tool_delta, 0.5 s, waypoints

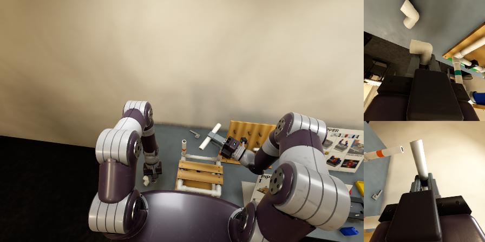R 134 589 378, -79 1 61, -1 -100 0, 20. L -159 873 264, -2 92 -38, 99 7 12, 27. Base. Camera 993, 0 78 63, 100 0 0

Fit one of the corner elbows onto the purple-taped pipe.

R599493576500544500480 L538490405501496499490 B500500501
